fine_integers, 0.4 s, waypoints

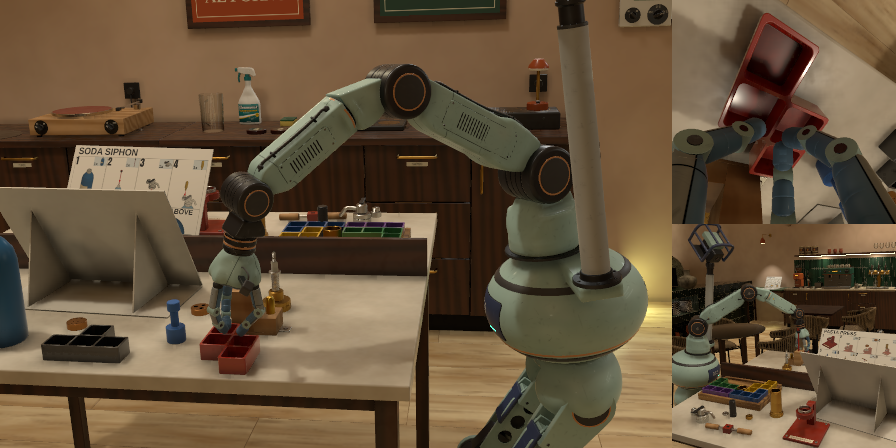R 595 272 909, 21 -3 -98, 96 -17 22, 12, tips 0 -27 147, 7 3 146, -7 3 146. Base. Camera 353 1673 1493, 2 -96 -27, -100 -1 -4
59516,27156,90920,22796,19075,2160,1178,0,-2670,14652,652,302,14604,-716,306,14597,0,0,0

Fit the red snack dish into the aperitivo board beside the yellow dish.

59960,27420,90191,22638,19276,2213,987,0,-2667,14655,528,351,14517,-539,334,14532,-10,-14,0
